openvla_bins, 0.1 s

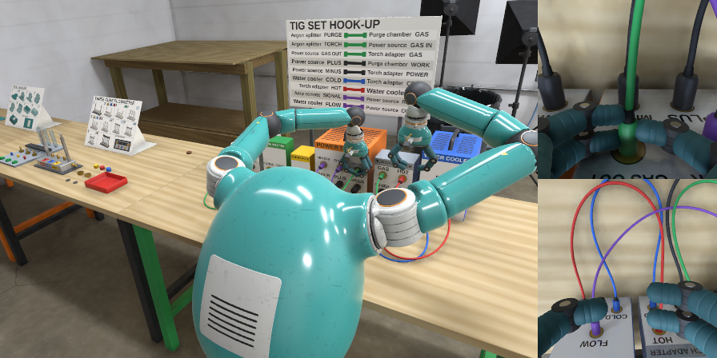R 427 -29 1149, 12 84 53, -85 -19 49, 30, tips 0 -24 129, 12 23 131, -12 23 130. L 325 -15 1433, 14 84 53, -82 -20 54, 7, tips 0 14 129, 12 -9 130, -12 -11 130. Base. Camera 762, -7 -89 -44

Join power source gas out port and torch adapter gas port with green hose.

128 128 128 128 128 128 60 128 128 128 128 128 128 128 128 128 128 128 128 128 128 128 21 128 137 131 128 119 130 128 120 130 128 128 128
